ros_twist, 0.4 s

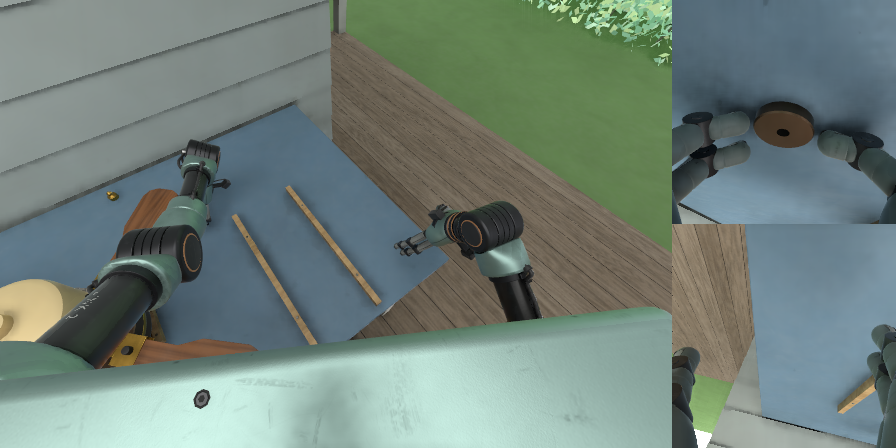R 417 -254 121, 48 10 -87, -59 77 -23, 126, tips 0 -75 146, 12 74 147, -12 74 147. L 604 372 5, -9 43 -90, -90 -42 -11, 46, tips 0 32 130, 12 -31 131, -12 -31 131. Base. Camera 119 -7 700, 50 -5 -87, -10 -99 0

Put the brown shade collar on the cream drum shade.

right_twist: {linear: {x: 0.000, y: 0.000, z: 0.000}, angular: {x: 0.00, y: 0.00, z: 0.00}}
right_gripper: {position: 0.126}
right_thumb: {thumb_x: 0.000, thumb_y: 0.000, thumb_z: 0.000}
right_index: {index_x: 0.000, index_y: 0.000, index_z: 0.000}
right_middle: {middle_x: 0.000, middle_y: 0.000, middle_z: 0.000}
left_twist: {linear: {x: 0.000, y: 0.000, z: -0.008}, angular: {x: 0.00, y: 0.00, z: 0.00}}
left_gripper: {position: 0.019}
left_thumb: {thumb_x: 0.000, thumb_y: -0.017, thumb_z: -0.009}
left_index: {index_x: 0.000, index_y: 0.013, index_z: -0.006}
left_middle: {middle_x: 0.000, middle_y: 0.013, middle_z: -0.006}
cmd_vel: {linear: {x: 0.000, y: 0.000}, angular: {z: 0.000}}
